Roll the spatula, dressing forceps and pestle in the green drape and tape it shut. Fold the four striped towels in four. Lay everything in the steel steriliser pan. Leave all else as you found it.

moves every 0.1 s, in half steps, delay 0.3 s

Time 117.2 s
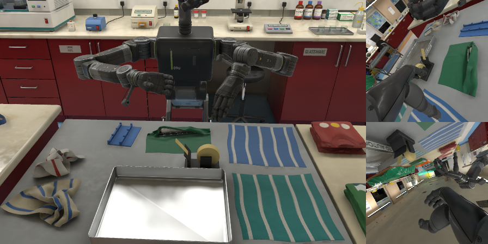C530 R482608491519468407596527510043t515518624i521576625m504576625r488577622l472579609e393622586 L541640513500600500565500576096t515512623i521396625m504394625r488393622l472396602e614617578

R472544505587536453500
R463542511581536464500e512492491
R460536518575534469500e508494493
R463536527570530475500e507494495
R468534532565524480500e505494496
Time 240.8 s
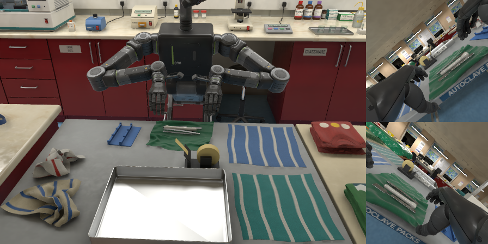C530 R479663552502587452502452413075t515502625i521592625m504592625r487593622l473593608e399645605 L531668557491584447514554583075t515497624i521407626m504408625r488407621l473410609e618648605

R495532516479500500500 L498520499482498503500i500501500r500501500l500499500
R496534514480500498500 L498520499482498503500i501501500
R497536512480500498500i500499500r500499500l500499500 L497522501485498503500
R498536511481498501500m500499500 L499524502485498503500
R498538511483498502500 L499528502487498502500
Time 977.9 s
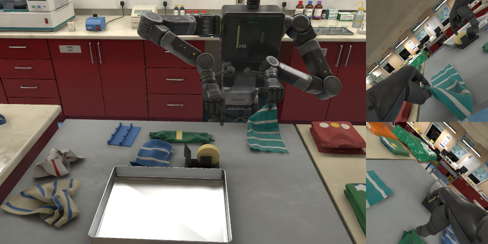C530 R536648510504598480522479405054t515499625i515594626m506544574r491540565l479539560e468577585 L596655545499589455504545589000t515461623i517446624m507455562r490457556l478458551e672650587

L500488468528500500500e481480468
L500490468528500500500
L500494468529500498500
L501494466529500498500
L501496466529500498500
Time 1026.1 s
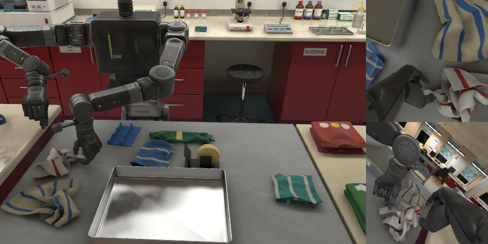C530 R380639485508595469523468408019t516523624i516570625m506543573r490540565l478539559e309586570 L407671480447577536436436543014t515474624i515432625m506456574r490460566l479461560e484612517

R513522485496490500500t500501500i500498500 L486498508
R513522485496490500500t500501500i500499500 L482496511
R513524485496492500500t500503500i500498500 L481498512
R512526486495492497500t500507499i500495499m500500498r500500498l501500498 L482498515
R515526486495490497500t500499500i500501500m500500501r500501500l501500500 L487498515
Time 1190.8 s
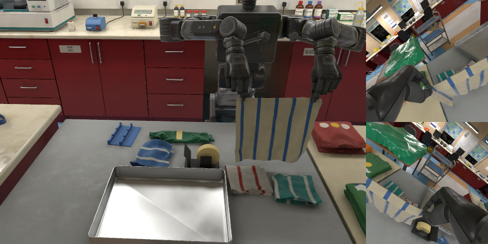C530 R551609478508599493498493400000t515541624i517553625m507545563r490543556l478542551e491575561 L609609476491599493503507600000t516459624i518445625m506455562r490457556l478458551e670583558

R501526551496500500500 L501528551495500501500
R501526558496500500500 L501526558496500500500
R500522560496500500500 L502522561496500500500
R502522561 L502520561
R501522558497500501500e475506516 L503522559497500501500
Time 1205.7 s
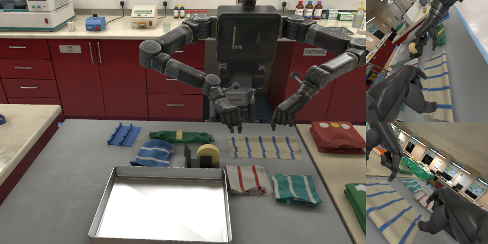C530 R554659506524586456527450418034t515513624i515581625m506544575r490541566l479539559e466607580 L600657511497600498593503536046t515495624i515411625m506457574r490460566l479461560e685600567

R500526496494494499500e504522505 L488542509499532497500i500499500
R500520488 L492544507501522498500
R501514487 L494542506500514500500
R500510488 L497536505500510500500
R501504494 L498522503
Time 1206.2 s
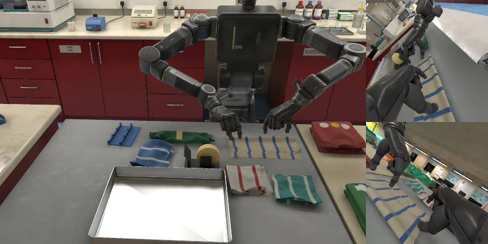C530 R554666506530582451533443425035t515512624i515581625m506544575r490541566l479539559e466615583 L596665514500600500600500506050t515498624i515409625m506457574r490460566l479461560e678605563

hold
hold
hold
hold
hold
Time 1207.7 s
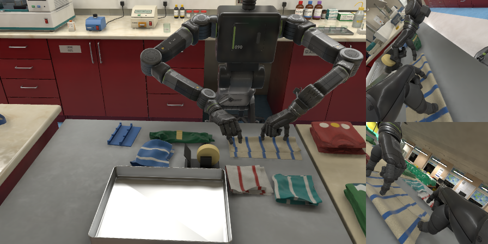C530 R554669503531582451533443425036t515512624i515581625m506544575r490541566l479539559e467616582 L595673514500600500600500498051t515498624i515409625m506457574r490460566l479461560e675610562

L501506503
L501506503
L501504503
hold
Lt499499500i500499500
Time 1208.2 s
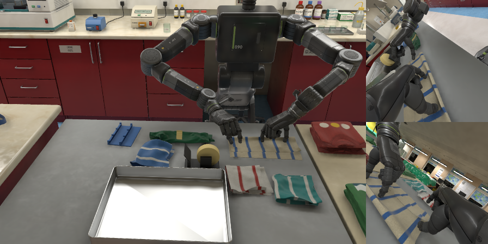C530 R554668503531582451533443425036t515512624i515581625m506544575r490541566l479539559e467616582 L595675515500600500600500498051t515499624i515409625m506457574r490460566l479461560e674611563

L501502503
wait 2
R500498500
R499500497
R500500496 Lt500499501
R500502496
R500500493
R498500492
R501498491 L501502503500502500500t500501500i501501500
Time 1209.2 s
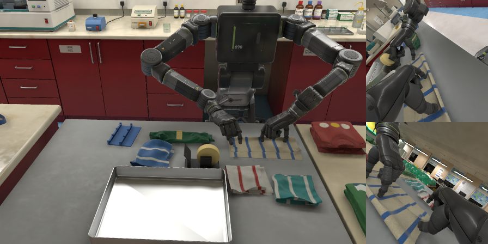C530 R554669502531582451533443425036t515512624i515581625m506544575r490541566l479539559e467616582 L595675515500600500600500498051t515498625i515408625m506457574r490460566l479461560e674611563

R501498491 Lt500496500i500506501m500500499r500500499l500500499
R501498491 Lt500492501i500511501m500500497r500500497l500500497
R500498493 Lt500490500i501512500
R501498494 Lt500493500i501508500m500500497r500500497l501500497
R500498496 Lm500500497r500500497
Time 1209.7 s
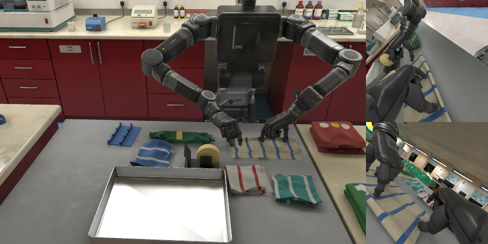C530 R554669500531582451533443425035t515512624i515581625m506544575r490541566l479539559e468617581 L595675514500600500600500497049t515497625i515410626m506457574r490460565l479461559e674611562

R500496496 Lt500496499i500503499m500500497l501499498
R500494496 L501502503t500498499i500502499m500500497r500499498l500499498
R502494492 Li500502500
R502494489 Lt500498500i500503500m500499500r500499500l500500501
R503492488503498499500 Lm500500502r500500502l500500502
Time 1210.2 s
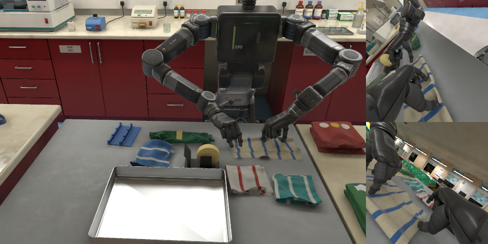C530 R554669498531582451533443425036t515512624i515581625m506544575r490541566l479539559e469617581 L595675514500600500600500497037t515490625i515419625m507457569r490460561l479460555e674611562

R504490489504496500500 L501502503i500502500m500500503l500500502
R506492490505496503500 Lr500500502l500500502
R506494490507496504500 Lm500500502r500500502
R506496490507494504500 Lm500500502l500501502
R506496490507494504500
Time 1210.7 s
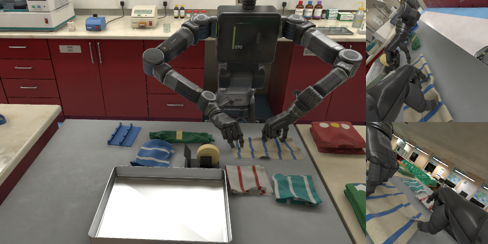C530 R554668495531583453534444424036t515512624i515581625m506544575r490541566l479539559e470615579 L595675514500600500600500497035t515489624i515421625m506456570r490459562l479460556e674611562

R506498490505494503500 Lr500500501
R508498491505496503500 Lm500500501
R507500492505496503500
R506498494505496503500
R503500495
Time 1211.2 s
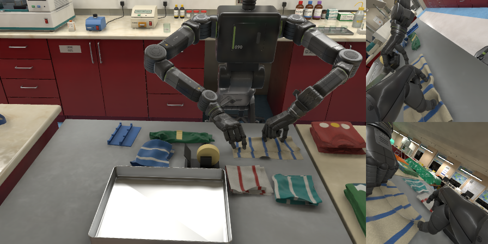C530 R556668493531586459539449423036t515512624i515581625m506544575r490541566l479539559e472610575 L595675514500600500600500497035t515489624i515421625m506456572r490460564l478461558e674611562

R504500498502498501500
hold
hold
hold
R500498504 L502502504496500500500t500499500i500499500r500500501
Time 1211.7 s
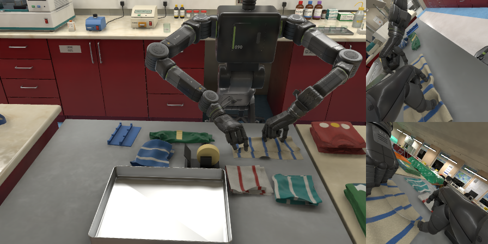C530 R557668491530588463542452423036t515512624i515581625m506544575r490541566l479539559e475607572 L595675514500600500600500497035t515489624i515421625m506456573r490460564l478461558e674611562

R500498507500498500500t500501500i500499500 L501502505493500500500t500504500i500494500m500500501l501500501
R502500513498496499500 L501502505491500499500t500508500i500489500r500500501
R504502516497496498500t500502500i500498500 L501502505491500499500t500510500i500488500m500500501l500500501
R506504517497494498500t500505500i500495500m500500499 L502502504488500500500t500509500i500490500
R509502517498492499500t500502500i500498500m500499500 L501502505488500500500t500503500i500497500
R514502515498490499500t500503500i500497500 L500502504490500501500t500504500i500496500
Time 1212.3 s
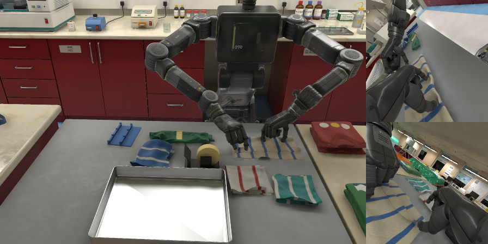C530 R557669493531587463543452424035t515513624i515581625m506544575r490541566l479539559e474607572 L595675515500600495600500497044t515493624i515413625m506457574r490460565l479461559e675611563

R519502511498488499500t500508499i501492499m500500498r500500498l500500499 L500502504491500499500
R519502507500488500500t500501500i500498500m500501500r500499500l500500501 L501502503491500499500
R516502500500488500500t500499500i500501500r500500501l500500501 L502502504489500498500t500501500i500499500
R514500496500488500500m500500501r500500501 L502502504488498500500t501494501i501506501m500500499
R515500495500486500500t500500501i500501500 L501502505491500499500t501488501i501513501m500500497r500500497l501499498
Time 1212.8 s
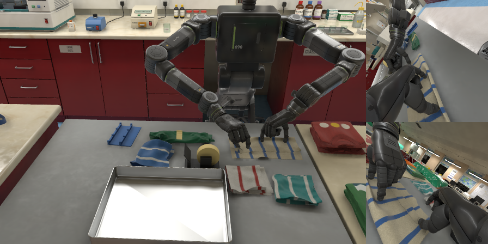C530 R561670496535586464549450429023t515520624i515573625m506544573r490540565l479539559e474610574 L595675515500599486600500497054t515500625i515407626m506457574r490460565l478461559e679611565

R514498492500486500500t500501500 L501502503494500499500t501482500i501519500
R512498491500488500500t500502500i500499500 Li501515500m500500497l501500497
R512498491500488500500t500505499i500496500l500500499 Li501509499m500500497r500500497l500500498
R513498494500488500500t500501500i500499500l501500500 L502504504500500500500t500492498i501509498m500500497l500500498
R510498494500490500500t500503500i500498500 Lt500494499m500500497r499500497l500500498
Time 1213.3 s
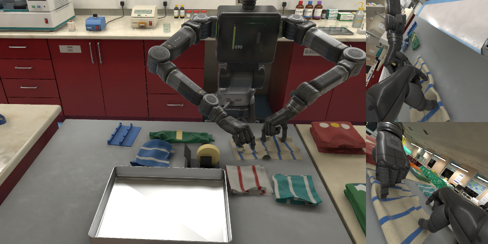C530 R564670495539587468556451434026t515518625i515576625m506544574r490540566l479539560e476610572 L595674515499598479600500497034t515487625i515420626m506456571r491460563l479460557e680610566

R510496494500490500500t500499500i500501500 Lt500496499m500500497r499500497l500499498
R507496495 Lt500499500i499501500m500499498r500499498
R505498496500494500500 Li499500501m500500501r500499500
R504498500 Lm500500502r500499502l500500501
R506498501i500501500 Lm500500503r500500503l500501502
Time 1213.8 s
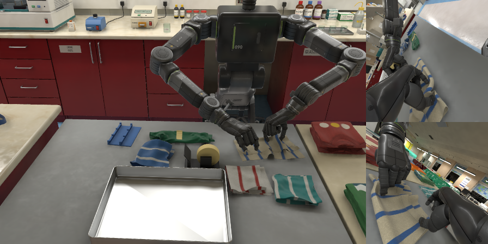C530 R567670493541587472562451439023t515521624i515574625m506544574r490540566l479539560e479610570 L595675515499598479600500497020t515478624i516430624m506456566r490460559l479460554e681611566

R511498502498496499500t500505500i500496500m500500499r500500499l500500499 Lm500500503r500500503l501501503
R515500502t500501500i500499500m500500501r499500500l499500500 Lm500500503
R520500502500494500500t500503500i500498500m499500500r499500500 Lr500500502
R522498501500492500500t500498500i500501500m500500501r500500501 Lm500500502l500500501
R523496500500492500500l501500500 Lr500501502
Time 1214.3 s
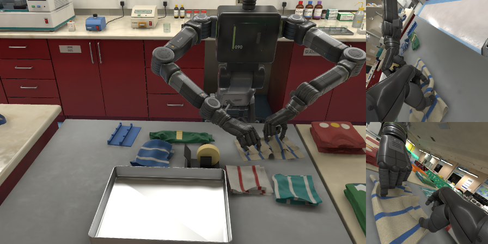C530 R569670492542586473564450441021t515522624i515573625m506544574r490540566l479539559e481611569 L595675515499598479600500497020t515478624i515430625m507456570r490459562l479460556e681611566

R523498500500492500500i499500500l501500500 Ll500500501
R523498500500492500500 Lm500500501
R522498501500494500500i500499500
R524498502500494500500
R522498501500494500500
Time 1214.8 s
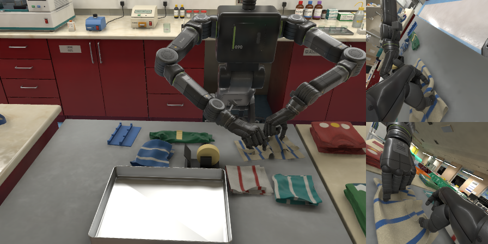C530 R574670492544586476567450445022t515521624i515573625m506543575r490540566l479539560e485611566 L595675515499598479600500497020t515478624i515430625m507456572r490460564l479460558e681611566

R522498501500494500500
R522498501500496500500
R525498501500496500500 Ll500500501
R525498501500496500500
R520498502500496500500
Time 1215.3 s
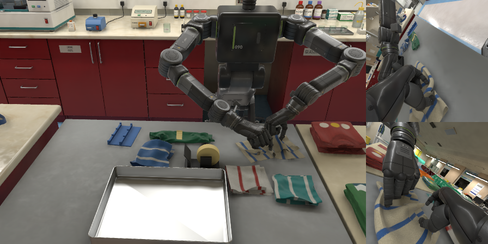C530 R581670493545587479570451449022t515521624i515573625m506543575r490540566l479539560e490611564 L595675515499598479600501497020t515478624i515430625m507457572r490460565l479460558e681611566

R517498503500496500500
R512498500
R509496501498498499500
hold
hold
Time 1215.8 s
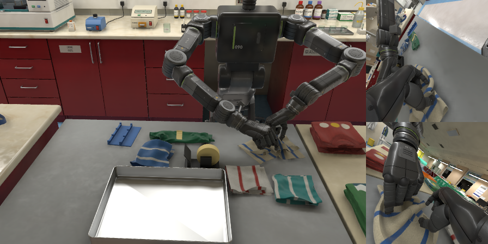C530 R586670492546587480572451451022t515521624i515573625m506543575r490540566l479539560e494611562 L595675515499598479600501497020t515478624i515430625m507457572r490460565l478460559e681611566

hold
R498500503t500502500i500498500
R495502504t500503500r500500499
R494504506t501508499i501493499m500500498r500500498l500500498
R494504506t501512498i501488498m500500497r500500497
R495502504t501512498i501488498m500500497r500500497l501500497
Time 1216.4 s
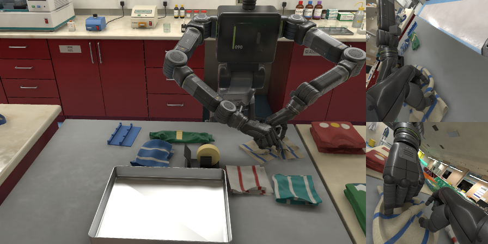C530 R586670493546586480572450452020t515522624i515571625m506543575r490540566l479539560e494612562 L595675515499598479600501497020t515478624i515430625m507457572r490460565l478460559e681611566

R494502503t500509498i501491498m500500497r500500497
R494502503t500506499i501494499m500500497r500500497l501501497
R494502506t500505499i500495499m500500497r500500497
R494502506m500500497r500500497l500500498
R495502504t500504499i500497499m500500497r500501497l500500498
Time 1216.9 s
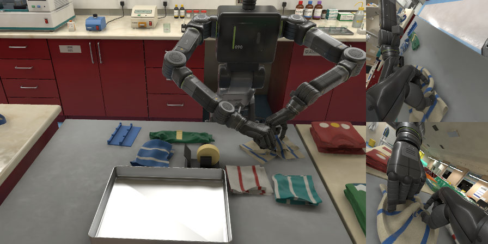C530 R585672493546586480572450452000t516536622i517558623m506543570r490540562l479539556e493613563 L595675515499598479600501497020t515478624i515430625m507457572r490460565l478460559e681611566

R495502504500498500500i500497500m500500497l500500498
Rt500503500m500500497r500501498l500501498
R495502504t500503500i500497500
Rt500505499i501496499m500501498r500501499l500501499
Rt500505499i501495499l500501499
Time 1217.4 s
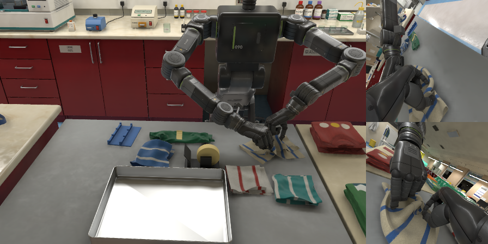C530 R584673494546586480572450452000t516541621i517553623m507544565r490541558l479540553e492613563 L595675515499598479600501497020t515478624i515430625m507457572r490460565l478460559e681611566

R499498502i501495498m500501499r499501499
Rt500506498r499501499
Rt500506498i500494498
Rr500501499
Ri501494498
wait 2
R497496501501502503500t501507498
R495492501502506504500
R491488499503508506500
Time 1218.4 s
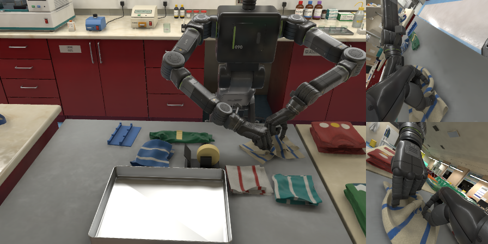C530 R583673495546586480572450452000t516542622i517552623m507545563r490543556l478542551e491614564 L595675515499598479600501497020t515478624i515430625m507457572r490460565l478460559e681611566

R489488498505510507500i501493498
R486486496508514509500
R484486500509516512500
R479486500507518511500t500508498i501492497
R479490500508520509500
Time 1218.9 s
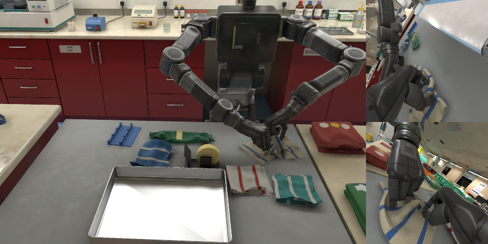C530 R581672494541589480572455447000t516542622i517553624m507545563r490543556l478542551e491608562 L595675515499598479600501497020t515478624i515430625m507457572r490460565l478460559e681611566

R479490500509520508500t501508497
R481490501509520508500t500498501i500503501m499499512r500497510l501497509
R486492501t500501501i500500501
R494496503502506504500t500501501i500499501m500500509
Rt500503501i500497501
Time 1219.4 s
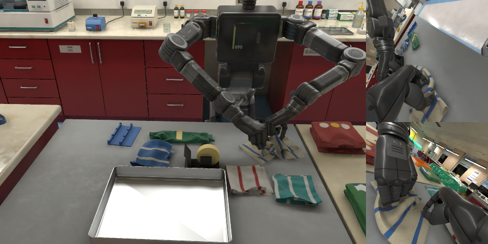C530 R576669494531593481565465433000t515542623i517553624m507545563r490543556l478541551e492594559 L595675515499598479600501497020t515478624i515430625m507457572r490460565l478460559e681611566

Rt500505500i501495499
Ri501494499 L499498502500500500500
Rt500506499i501494498
hold
Rt500505498i500495499
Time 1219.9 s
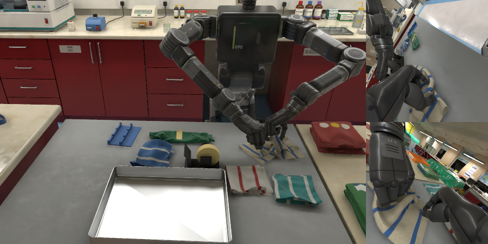C530 R575669494528594482563468429000t515542625i517553626m506544574r490540566l479539560e494589559 L595675515499598479600501497020t515478624i515430625m507457572r490460565l478460559e681611566

Rt501511496i501489496m500500498r500501499l500501498
Rt502516494i503484494m500500497r500500497l501500497
Rt502516495i503483494m500500497r500500497l501500497
R493496500502506501500m500500497r500500497l501500497
R486494501505512503500m500500497r500500497
R481492501508516507500t502518494m500500497r500500497l500500498
R479494500509520508500m500500497r500500497l500500498
R481494501509520508500i503484494m500500497r500501497l500501498
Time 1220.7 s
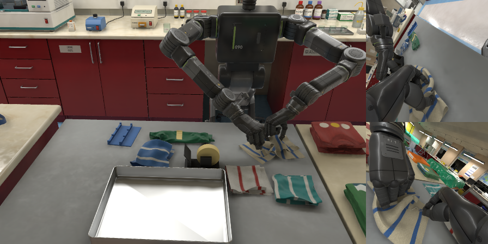C530 R574669494528594482562468428000t514542625i517552626m506544571r490540562l479539556e494588559 L595675515499598479600501497020t515478624i515430625m507457572r490460565l478460559e681611566

R480494502510520506500m500500497l500501498
R480492502509520505500t501501499i500499500m500500499r500501501l500501500
R480494502509522505500t501500499i501500500m500500504r500500504l500500503
R480494502509522505500i500501500m500500506r500500505l500499505
R482494503510522506500t501504498i501498499m500500505r500500504e522470501
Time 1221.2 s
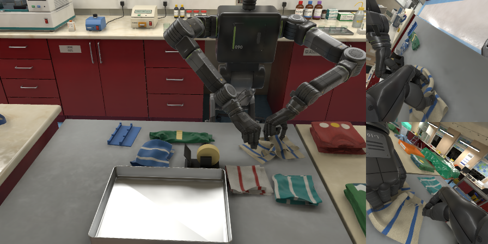C530 R570668494520597485551477417000t514542626i517551626m507544566r490541558l479540553e499578558 L595675515499598479600501497020t515478624i515430625m507457572r490460565l478460559e681611566

R484494504510520506500t501504498m500500503e518478501
R484496504509520505500t501502499i500501500m500500502r500500502l501500501e519482499
R484498504510518503500m500500502l501500501e518480501
R487492502507516504500r500500502l500500501e516484500
R489498503507512504500l500500501e512492500
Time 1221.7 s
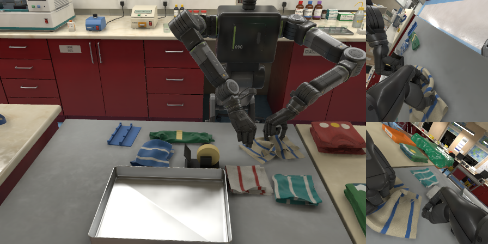C530 R565667494514599490536486408000t514539625i518550625m507544572r490541563l478539558e504570558 L595675515499598479600501497020t515478624i515430625m507457572r490460565l478460559e681611566

R492498502503510502500l500500501e507496500
R494498503502506501500i500502501
hold
Rt500504499i500501500
Rt500507498i500497499m500500499r500500499l500500499
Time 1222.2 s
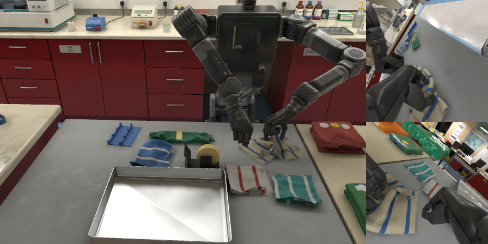C530 R562667495510599495524492403000t514538625i517550625m507544574r490541566l479539559e507567558 L595675515499598479600501497020t515478624i515430625m507457572r490460565l478460559e681611566

Rm500500497r500500497l500500498
Rt501504499i500501500m500500498r500500498
Rm500499500l501500500
Rt501503499m500500501r500500501
Rt501503499i500502500m500500502l500500501
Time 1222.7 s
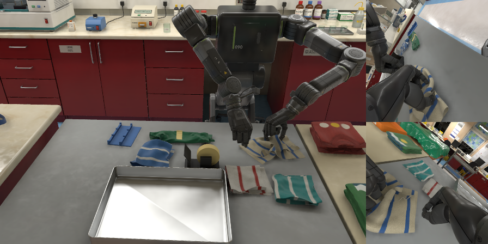C530 R561667495510599495523493403000t514539625i517550625m507544572r490541565l479539558e507567558 L595675515499598479600501497020t515478624i515430625m507457572r490460565l478460559e681611566

Rr500500501l500500501
Rr500500501
hold
hold
hold
hold
hold
hold
hold
hold
hold
hold
hold
Rt500503499
hold
hold
hold
Ri500501500
hold
hold
Ri500502500
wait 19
R502500504498498499500e487514499
R506500506497496498500e475524499
R507502508493492496500t501501499i500504501e461534500
R508500509487490495500i500505501e457542503
R512502511482486494500t500495499i498511501m500500501r500500501e446558506
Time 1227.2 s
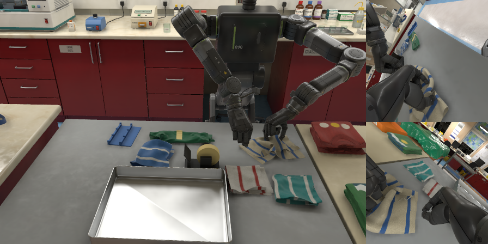C530 R562667495511599494524492403000t514539625i518550625m507544574r490541565l479539559e505569558 L595675515499598479600501497020t515478624i515429625m507457572r490460565l478460559e681611566

R517500510481484493500t500499500i499506501l500500501e444566509
R516500509482484492500t500495500i498512501
R516504509482484492500t500499500i499506500
R517504507480484491500t500494500i498510499
R518502506480482491500t501501500i500503499
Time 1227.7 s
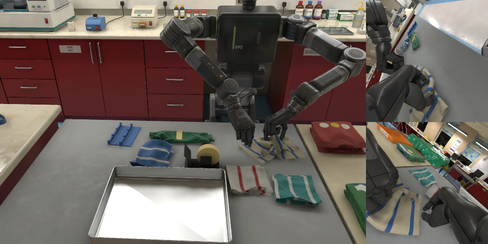C530 R566667497517597483534478409000t514535624i517554626m506544574r490541566l479539560e493582560 L595675515499598479600501497020t515478624i515429625m507457572r490460565l478460559e681610566

R514502504480482491500t501496500i500506498
R512502503483482490500t501499500i500502499
R512504500484482488500t500493500i499506500
R513504498484482488500t500497500i499503500
R514504499484482488500t500493500i499507500
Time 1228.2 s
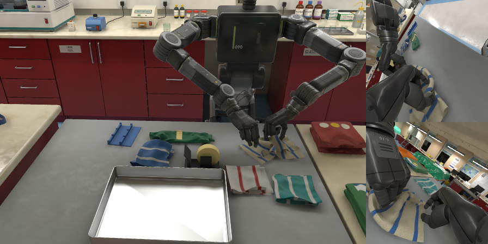C530 R570668497526592472544463418006t515532624i516562625m507544574r490541566l479539560e486593562 L595675515499598479600501497020t515478624i515430625m507457572r490460565l478460559e681611566

R515502497482482487500t500498500i499503500
R519502495484484488500t500495500i500506500
R519504490487486490500
R524502482491490495500i500503500
R528502475
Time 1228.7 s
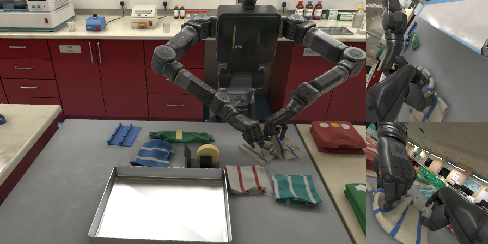C530 R574669496539585464551448432016t515525624i515569625m507544575r490541566l479539560e482609567 L595675515499598479600501497020t515478624i515430625m507457572r490460565l478460559e681611566

R528500475498500499500
R521500480
R510498490
hold
hold
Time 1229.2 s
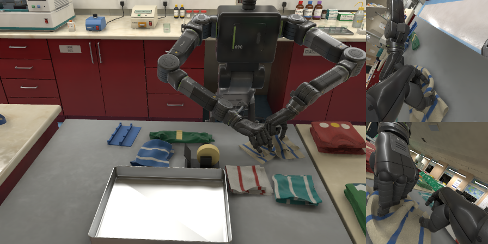C530 R580670491544582463553443437021t515522624i515572625m507544575r490541566l479539560e487618568 L595675515499598479600501497020t515478624i515429625m507457572r490460565l478460559e681611566

hold
R502498501503500502500
R503498499506500506500t500501500i500499500
R505498496509500508500t500500501
R503500495514500512500
R504500493517500514500
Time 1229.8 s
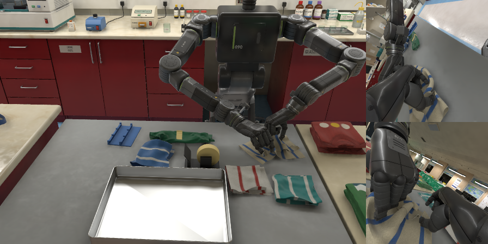C530 R581670490543582463553444437021t515522624i515572625m507544575r490541566l479539560e489618567 L595675515499598479600501497020t515478624i515429625m507457572r490460565l478460559e681611566

R501498491518500517500
R502500492517500514500
R502498492515500513500
R501498494512500511500
R500496496508500509500t501503499i500497500
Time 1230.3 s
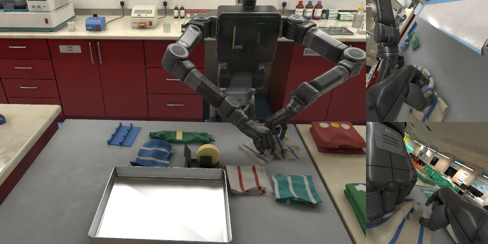C530 R582671488535590473558457431020t515522625i515571625m507544574r490541566l479539560e495602559 L595675515499598479600501497020t515478624i515429625m507457572r490460565l478460559e681611566

R497498501506500506500t500506499m500500499r500500499l500500499
R497500505t501510498i501492499m500500497r500500498l500500498
R494500506t500503500i500496500m499500500r500499500l501500500
R494500506t500503499i500496499m499500500r500499500l501500500
R494498506t499498501i499500501m500500502r500500501l500500501
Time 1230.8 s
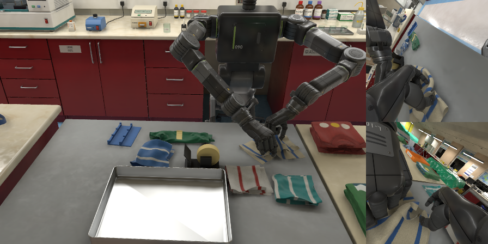C530 R582671487527595482562469428016t515525624i515569625m507544574r490541566l479539560e504591555 L595675515499598479600501497020t515478624i515429625m507457572r490460565l478460559e681610566

R496500507t500499500i500499500
R496500507t500505499i500494498m500500499r500500499l500500499
R496500507t500504500i500495500m500500501r499500500l501500500
R494500506i500498501m500500501l500500501
R496500507t500501501i500499501m500500501r500500501l500500501
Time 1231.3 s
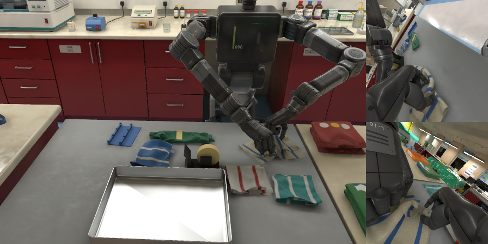C530 R581672488527595482562469428010t515529624i515565626m506543574r490540566l479539559e503590556 L595675515499598479600501497020t515478624i515429625m507457572r490460565l478460559e681611566

R496500507t500503500i501496500
R496498507t500504500i501494500
R494498506t500504500
R495498504t500504500i500494500
Rt500504500i501495499
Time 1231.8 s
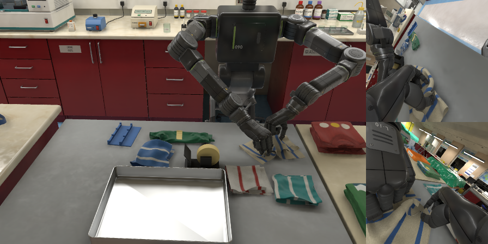C530 R580672489527595482562469428003t515534624i516559626m506543575r490540566l479539560e502591556 L595675515499598479600501497020t515478624i515429625m507457572r490460565l478460559e681611566

Rt500504500i501494499
Rt500505500i501494498
Rt500506500
Ri500498499
Rt500513496i501491497m500500499r500500499l500500499
